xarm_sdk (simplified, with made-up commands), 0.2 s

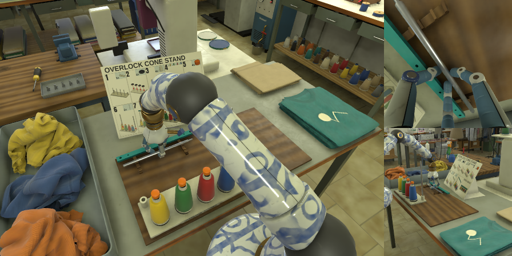R 613 104 30, 4 0 -100, -50 87 -2, 24, tips 0 -23 146, 12 7 147, -20 11 147. Base. Camera 28 261 732, 63 -33 -70, -47 -88 -1
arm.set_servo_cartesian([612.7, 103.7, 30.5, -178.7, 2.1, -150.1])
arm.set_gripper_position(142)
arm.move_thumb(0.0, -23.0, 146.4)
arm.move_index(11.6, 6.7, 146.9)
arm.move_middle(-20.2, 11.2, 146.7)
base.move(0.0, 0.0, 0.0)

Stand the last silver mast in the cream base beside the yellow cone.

arm.set_servo_cartesian([612.8, 103.8, 30.6, -178.7, 2.1, -150.1])
arm.set_gripper_position(48)
arm.move_thumb(0.0, -23.2, 147.2)
arm.move_index(-1.4, -0.9, 142.0)
arm.move_middle(-19.0, 11.7, 146.9)
base.move(0.0, -0.1, 0.0)
